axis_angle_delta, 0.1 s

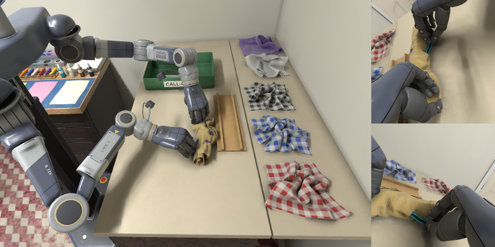R 562 -121 26, 57 4 -82, 78 -32 53, 0, tips 14 42 124, 21 51 126, 4 52 125, -13 47 121, -28 49 109. L 563 29 21, -3 9 -100, -34 94 9, 13, tips 15 -33 124, 21 -61 125, 4 -61 125, -12 -61 121, -27 -64 109. Base. Camera 602 -637 641, -7 71 -70, 100 4 -7

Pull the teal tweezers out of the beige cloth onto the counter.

right position: 0.0 0.0 -0.1; thumb: 0.1 0.4 -0.1; index: 0.0 -0.5 -0.2; middle: 0.0 0.0 0.0; ring: 0.0 0.0 0.0; little: 0.0 0.1 0.0
left position: 0.0 0.0 0.0; gripper: 1.3; thumb: 0.0 0.0 0.0; index: 0.0 0.0 0.0; middle: 0.0 0.0 0.0; ring: 0.0 -0.1 0.0; little: 0.0 0.0 0.0
base: 0.0 0.0 0.0
